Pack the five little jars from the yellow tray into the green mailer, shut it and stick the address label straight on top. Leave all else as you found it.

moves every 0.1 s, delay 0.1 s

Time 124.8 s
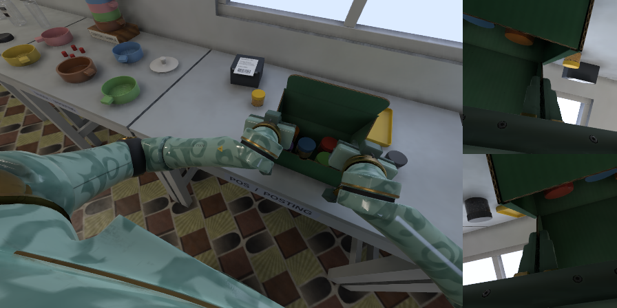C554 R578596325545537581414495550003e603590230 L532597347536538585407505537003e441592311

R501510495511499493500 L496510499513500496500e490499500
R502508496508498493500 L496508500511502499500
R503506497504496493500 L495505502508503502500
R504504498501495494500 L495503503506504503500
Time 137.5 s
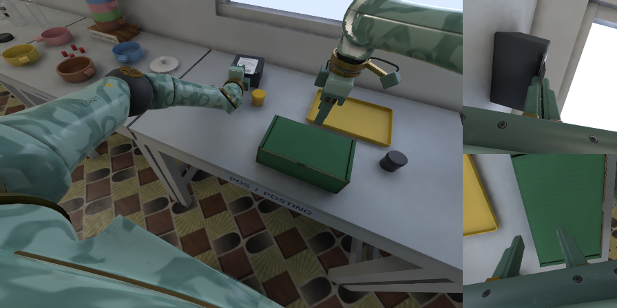C554 R558590344500600500459500409043e582524276 L511605422524514596504401514000e448560330

R500499500500500500495 L500500499500500499500
R500499500
R499500499500500500495
hold
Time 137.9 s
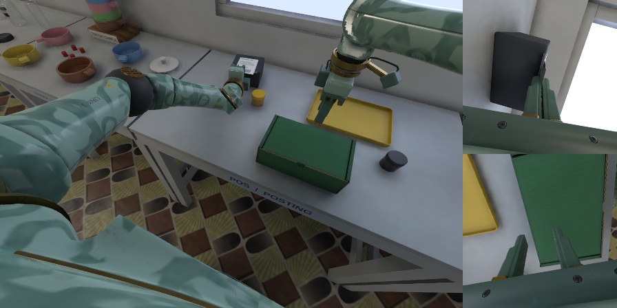C554 R558590344500600500459500409033e582524276 L511605422524514596504401513000e448560330

R500499499500500500495
hold
R500499500500500500495 L499494495
L498483490
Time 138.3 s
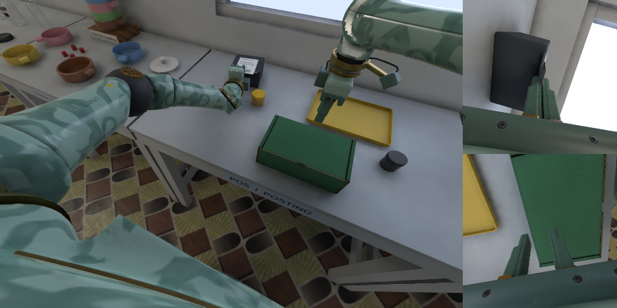C554 R558590344500600500459500409023e582524276 L511605421524514596504401513000e447560330

R499499499500500500495 L498475484500500500500e480483505
L502474477
R500500499500500500495 L508479468499501500500
L515484460499502501500
